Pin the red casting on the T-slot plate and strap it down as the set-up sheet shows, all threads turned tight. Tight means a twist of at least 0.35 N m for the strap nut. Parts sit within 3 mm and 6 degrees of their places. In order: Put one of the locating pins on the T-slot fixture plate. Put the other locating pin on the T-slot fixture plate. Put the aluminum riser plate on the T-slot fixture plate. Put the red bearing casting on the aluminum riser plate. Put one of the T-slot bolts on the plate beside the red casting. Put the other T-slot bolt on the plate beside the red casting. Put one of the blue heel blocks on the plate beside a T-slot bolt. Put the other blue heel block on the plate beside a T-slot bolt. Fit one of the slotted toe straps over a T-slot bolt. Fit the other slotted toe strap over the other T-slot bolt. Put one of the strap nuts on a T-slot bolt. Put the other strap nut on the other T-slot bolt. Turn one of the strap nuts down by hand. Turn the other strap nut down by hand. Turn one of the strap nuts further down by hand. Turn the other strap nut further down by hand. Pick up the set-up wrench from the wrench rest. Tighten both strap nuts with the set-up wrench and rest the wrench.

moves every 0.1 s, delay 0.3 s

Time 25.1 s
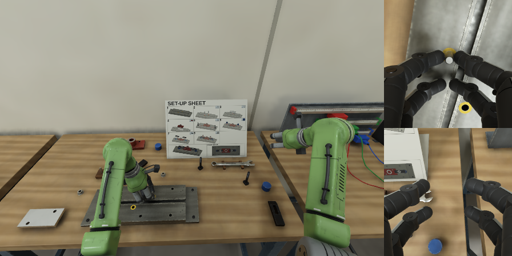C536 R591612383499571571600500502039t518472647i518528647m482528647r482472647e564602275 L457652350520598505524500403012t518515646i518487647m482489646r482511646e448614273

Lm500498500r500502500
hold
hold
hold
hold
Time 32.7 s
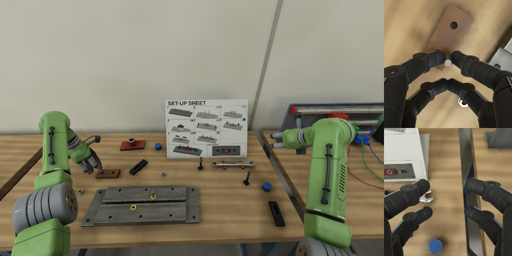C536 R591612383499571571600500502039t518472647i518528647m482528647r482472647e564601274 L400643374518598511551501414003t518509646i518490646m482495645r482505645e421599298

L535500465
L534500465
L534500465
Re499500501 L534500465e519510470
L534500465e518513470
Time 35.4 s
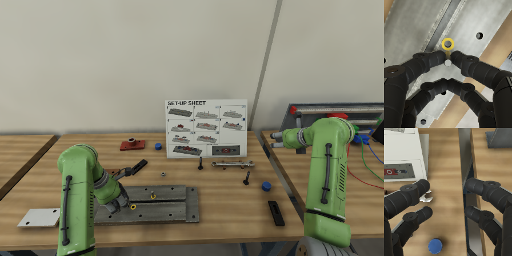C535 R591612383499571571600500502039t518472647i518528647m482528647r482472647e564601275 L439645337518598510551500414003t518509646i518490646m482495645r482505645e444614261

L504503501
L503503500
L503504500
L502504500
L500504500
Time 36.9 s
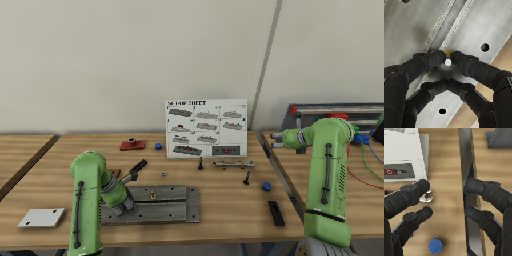C535 R591612383499571571600500502039t518472647i518528647m482528647r482472647e564601275 L441652338518598511551500414003t518509646i518490646m482495645r482505645e445620262

hold
Lt500492497i500513495m500510496r500490496
Lt500501500i500501500m500501500r500499500
Li500499500m500499500r500501500
Lt500501500i500498500m500499500r500501500
Lt500501499i500498499m500498499r500502499
Lt500503499i500498499m500498499r500502499
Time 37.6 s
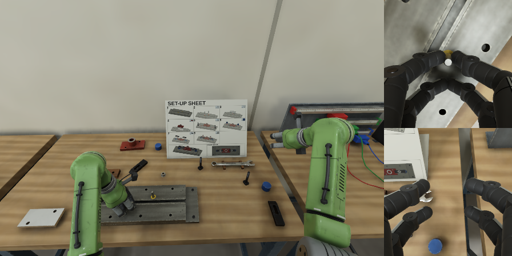C535 R591612383499571571600500502039t518472647i518528647m482528647r482472647e564601275 L441652338518598511551500414007t518511647i518489647m482493646r482507646e445620262

Lt500507500i500494500m500491500r500509500
Lm500491501r500509501
Lm500492501
Lt500501500r500504501
hold
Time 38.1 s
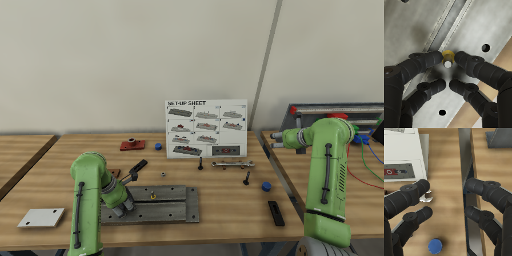C535 R591612383499571571600500502039t518472647i518528647m482528647r482472647e564601275 L441653338518598511551500414018t518517646i518484646m482487646r482513646e445620262

hold
L499490499r500501500
L497480499500500501500t500503500i500497500m500496500r500504500
L484474502501502503500t500509500i500492500m500491500r500509500
L470472506502505506500t500514500i500486500m500486500r500514500
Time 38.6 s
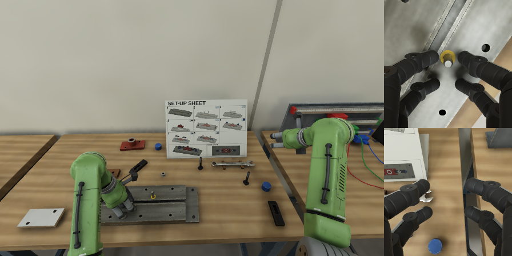C535 R591612383499571571600500502039t518472647i518528647m482528647r482472647e564601275 L441650338518598511551500414020t518518646i518482647m482483646r482517646e445619262

L457473508502507509500t500517500i500483500m500482500r500518500
L450476508502508510500t500518500i500481500m500481500r500519500
L446481505502509510500t500516500i500483500m500483500r500517500
L444486500502510511500r500512500
L444491494502511511500
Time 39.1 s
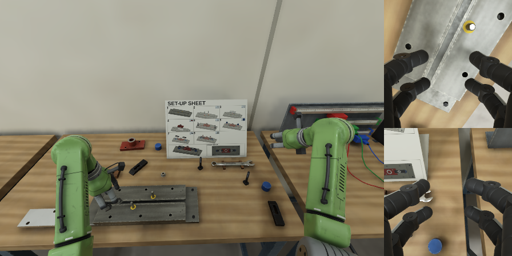C535 R591612383499571571600500502039t518472647i518528647m482528647r482472647e564601275 L424637342508599512542508410056t518537646i518465647m482465646r482535647e440609268

L444496489502511510500m500497500
L444500485501511510500e483507500
L445504483500511509500e484504496
L448507479500511508500e486505492
L452510476500511508500e488508489
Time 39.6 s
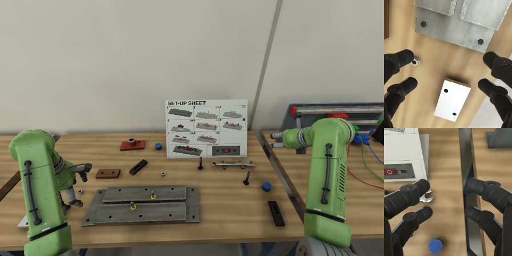C536 R591612383499571571600500502039t518472647i518528647m482528647r482472647e564601274 L393634339493599515521516404078t518547646i518453647m482453646r482547647e431610272

Re500500502 L463510478500509506500e491510491
Re500499500 L475508482499506504500e493511495
L487504490499503503500e496507498
hold
L501500499
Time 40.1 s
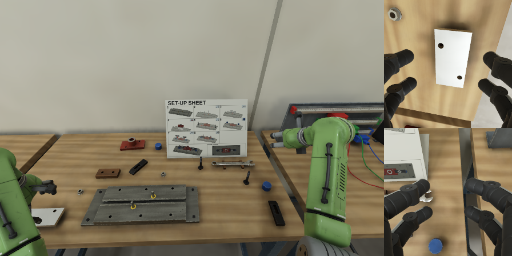C535 R591612383499571571600500502039t518472647i518528647m482528647r482472647e564601275 L371638329485598516502517401078t518547646i518453647m482453646r482547647e425613268

hold
hold
hold
L491513504495500495500
L483526509491500490500
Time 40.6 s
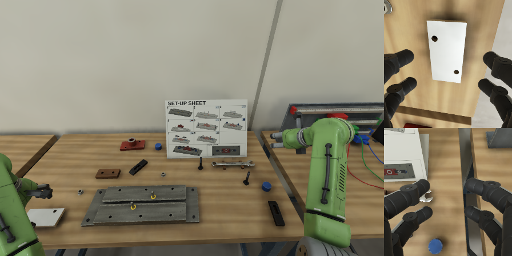C535 R591612383499571571600500502039t518472647i518528647m482528647r482472647e564601275 L369638328484597516501516401078t518547646i518453647m482453646r482547647e424614267

L481530510490500489500
L485527508491500492500
L491522504495500495500
L497517500
L501515498500499500500
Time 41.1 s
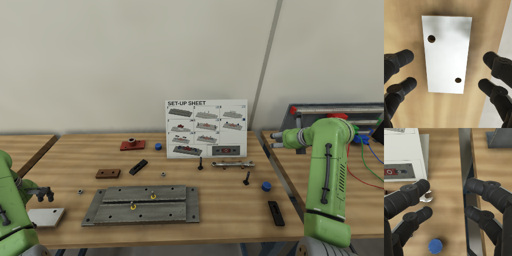C536 R591612383499571571600500502039t518472647i518528647m482528647r482472647e565601274 L363652332499600501502501400078t518547646i518453647m482453646r482547647e415609276

L501513498
L501508499
hold
hold
Lt500497500i500502500m500503500r500497500
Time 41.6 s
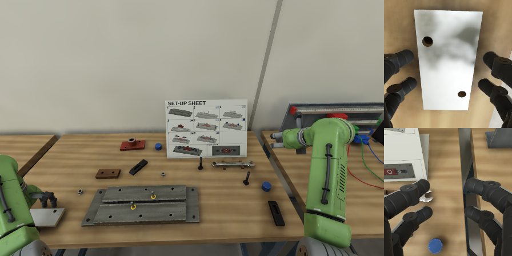C535 R591612383499571571600500502039t518472647i518528647m482528647r482472647e564601275 L362658332500600500503500400078t518547646i518453647m482453646r482547647e414613277

Lt500491500i500508500m500509500r500492500
Lt500496500i500504500m500505500r500495500
Lt500485498i500521497m500521497r500479497
Lt500498500i500502500m500503500r500497500
Li500502500m500502500r500498500
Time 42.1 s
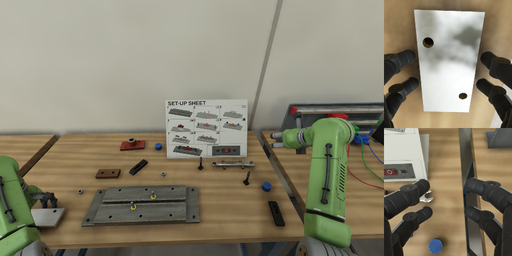C535 R591612383499571571600500502039t518472647i518528647m482528647r482472647e564601274 L362658332500600500503500400067t518541647i518458647m482459647r482542647e414613277

Lt500488498i500518497m500518497r500481497
Lt500475494i500535490m500535490r500465490
Lt500467490i500546482m500546482r500453482
Lt500471492i500541486m500541486r500458485
Lt500476494i500535489m500535489r500465489
Lt500481496i500529493m500529493r500471493
Lt500484497i500524494m500525494r500475494
Lt500486498i500522496m500522496r500478496
Lt500487498i500520496m500521496r500480496
Lm500520496
L501499500
hold
Lt500486498i500521496m500522496r500478496
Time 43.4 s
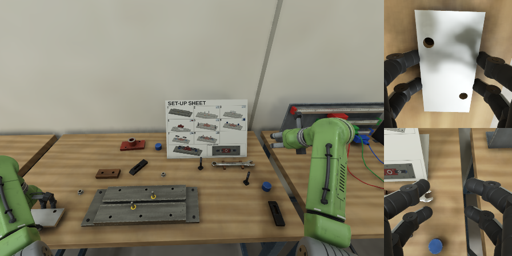C536 R591612383499571571600500502039t518472647i518528647m482528647r482472647e564601274 L362658332500600500503500400059t518537646i518463646m482463646r482537646e414613277

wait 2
L501487498
L503476499
L518472502
L536475504
L549479506i500520496m500521496r500479495
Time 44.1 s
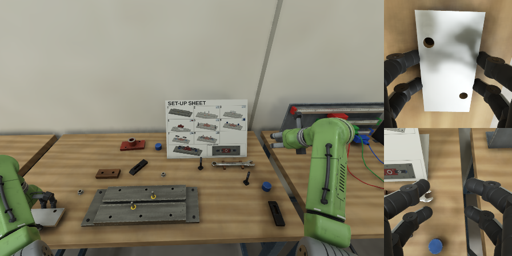C536 R591612383499571571600500502039t518472647i518528647m482528647r482472647e564601274 L362655332500600500503500400059t518538646i518463646m482463646r482537647e414610277

L556484508
L560488509
L560491508
Re499500501 L560494508e525501495
L560497508e523506497
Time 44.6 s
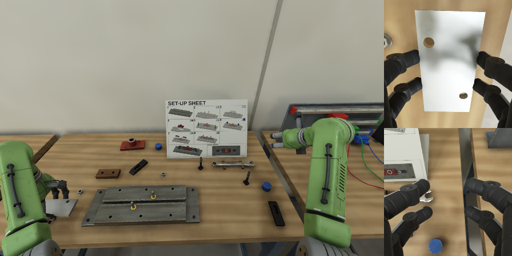C536 R591612383499571571600500502039t518472647i518528647m482528647r482472647e564601274 L384645335499600500503500400059t518537646i518463646m482463646r482537647e428605273

L560499509e521505498
L560500509e521502498
Re500499501 L560500509500501499500e519504501
L560500508e518504503
L559501508
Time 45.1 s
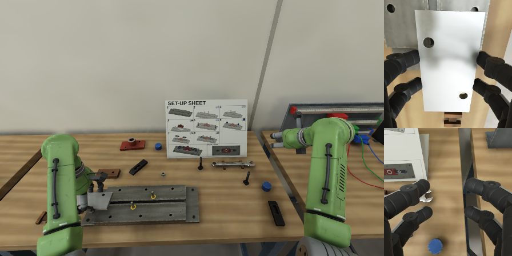C536 R591612383499571571600500502039t518472647i518528647m482528647r482472647e564601275 L419643340499600500503500400059t518537646i518463646m482463646r482537646e441606271

L556501508
L546500506
L532500503
L516500501
L505500500
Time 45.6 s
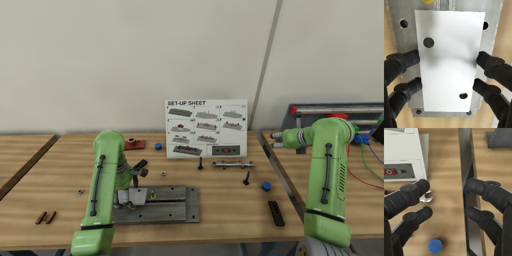C536 R591612383499571571600500502039t518472647i518528647m482528647r482472647e564601274 L447644345499600500502500400059t518537646i518463646m482463646r482537646e450607272

L500499499
hold
hold
hold
L499499499
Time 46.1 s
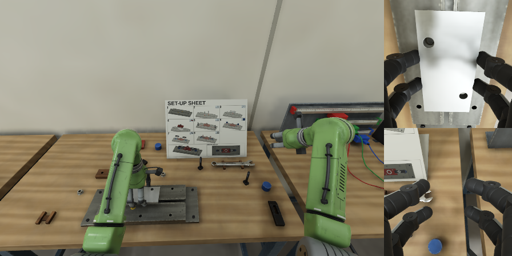C536 R591612383499571571600500502039t518472647i518528647m482528647r482472647e564601274 L453644345500600500502500400059t518537646i518463646m482463646r482537646e451606272

L498499499
hold
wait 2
L500500499
L500502499500499500500
L499504499
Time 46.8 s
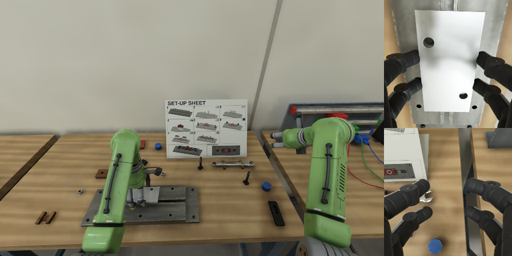C536 R591612383499571571600500502039t518472647i518528647m482528647r482472647e564601274 L453644345500600500502500400059t518537646i518463646m482463646r482537646e451607272

L499505499
L499505499
L500504499
L500504499
L500505498
